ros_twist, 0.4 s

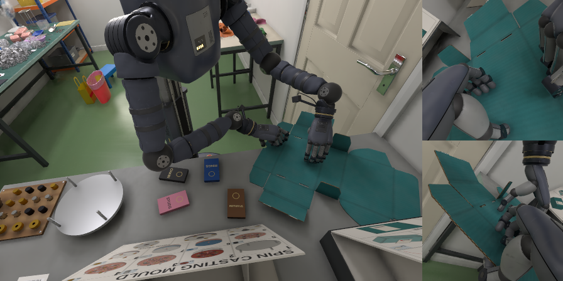R 406 38 -6, 39 16 -91, 84 35 42, 27, tips 16 18 106, 16 76 107, 6 43 74, -10 41 66, -21 39 59. L 530 34 17, 1 0 -100, -18 98 0, 64, tips 15 -6 124, 21 -85 125, 4 -85 125, -12 -87 122, -28 -88 109. Base. Camera 528 -569 634, -42 56 -71, 85 53 -9

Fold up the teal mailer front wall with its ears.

right_twist: {linear: {x: 0.015, y: -0.034, z: 0.066}, angular: {x: -0.09, y: 0.21, z: -0.11}}
right_gripper: {position: 0.027}
right_thumb: {thumb_x: 0.000, thumb_y: 0.000, thumb_z: 0.000}
right_index: {index_x: 0.000, index_y: 0.000, index_z: 0.000}
right_middle: {middle_x: 0.000, middle_y: 0.000, middle_z: 0.000}
right_ring: {ring_x: 0.000, ring_y: 0.000, ring_z: 0.000}
right_little: {little_x: 0.000, little_y: 0.000, little_z: 0.000}
left_twist: {linear: {x: 0.000, y: 0.000, z: 0.000}, angular: {x: 0.00, y: 0.00, z: 0.00}}
left_gripper: {position: 0.062}
left_thumb: {thumb_x: 0.000, thumb_y: 0.000, thumb_z: 0.000}
left_index: {index_x: 0.000, index_y: 0.000, index_z: 0.000}
left_middle: {middle_x: 0.000, middle_y: 0.000, middle_z: 0.000}
left_ring: {ring_x: 0.000, ring_y: 0.000, ring_z: 0.000}
left_little: {little_x: 0.000, little_y: 0.000, little_z: 0.000}
cmd_vel: {linear: {x: 0.000, y: 0.000}, angular: {z: 0.000}}
